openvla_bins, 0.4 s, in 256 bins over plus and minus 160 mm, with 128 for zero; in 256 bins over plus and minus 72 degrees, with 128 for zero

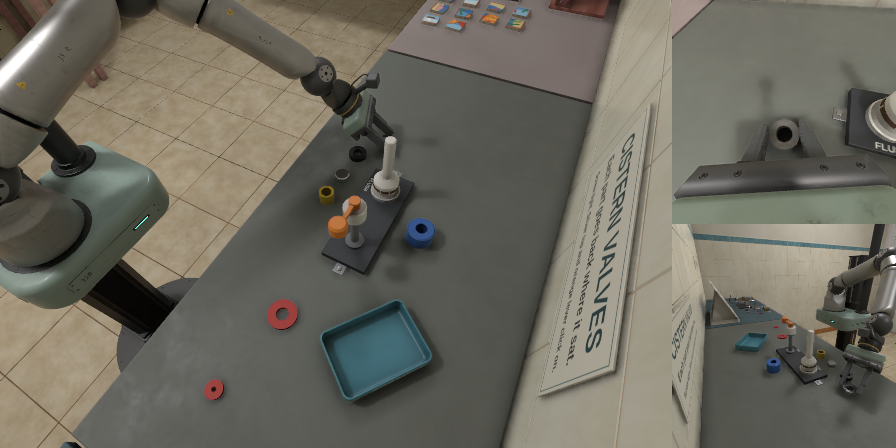R 125 -207 873, 73 47 50, -16 83 -53, 42. Camera 646, -4 -55 -83

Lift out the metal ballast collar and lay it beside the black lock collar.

128 132 134 128 128 128 141
